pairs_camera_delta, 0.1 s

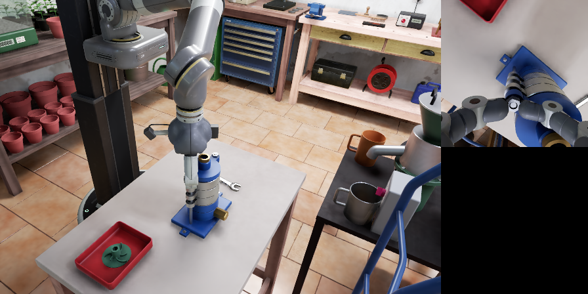R -76 76 802, -5 82 57, -11 -57 81, 10, tips 0 -19 158, 30 115 165, 0 15 160, -30 114 165. Camera 713, 5 -82 -58

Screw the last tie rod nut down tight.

position x=+0 y=+1 z=+1 rotation rx=+0.3 ry=+3.3 rz=+2.3 grip=+1 thumb thumb_x=+0 thumb_y=-1 thumb_z=+0 index index_x=+0 index_y=+4 index_z=-3 middle middle_x=+0 middle_y=+1 middle_z=+0 ring ring_x=+0 ring_y=+2 ring_z=-2
